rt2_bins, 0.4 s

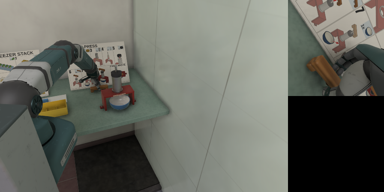R 822 28 850, 12 -27 -96, 92 40 0, 40, tips 15 19 124, 21 75 125, 4 74 125. Base. Camera -315 -331 1525, 84 3 -54, 5 -100 2

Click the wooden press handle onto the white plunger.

0 128 128 128 128 128 128 188 128 132 128 128 123 128 128 123 128 128 128 128
